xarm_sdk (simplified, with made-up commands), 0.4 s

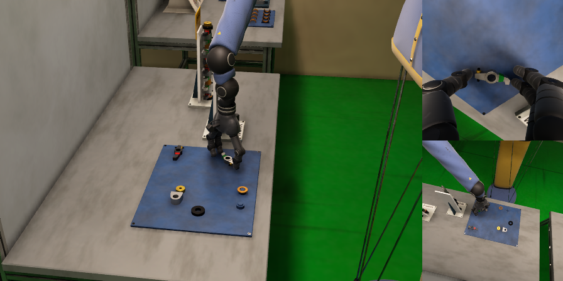R 634 -266 23, 0 0 -100, 61 -79 0, 85, tips 0 -54 177, 15 53 178, -15 53 178. Base. Camera 666 1321 1022, 1 -86 -51, -100 -1 0
arm.set_servo_cartesian([634.0, -265.8, 23.1, 179.9, 0.2, 37.7])
arm.set_gripper_position(472)
arm.move_thumb(0.0, -54.2, 176.5)
arm.move_index(15.2, 52.7, 177.9)
arm.move_middle(-15.2, 52.9, 178.0)
base.move(0.0, 0.0, 0.0)

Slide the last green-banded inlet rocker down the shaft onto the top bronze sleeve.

arm.set_servo_cartesian([633.9, -266.0, 23.5, 179.8, 0.1, 37.7])
arm.set_gripper_position(339)
arm.move_thumb(0.0, -43.2, 177.6)
arm.move_index(15.2, 53.3, 177.7)
arm.move_middle(-15.2, 44.9, 179.0)
